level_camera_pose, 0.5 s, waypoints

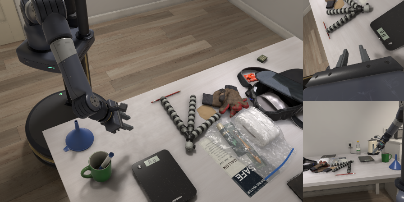R -31 831 645, 59 75 30, 29 15 -94, 36. Camera 964, 5 74 68, 100 -7 0
R492708411559575530529515406036

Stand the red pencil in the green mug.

R519717449522593529543518411036
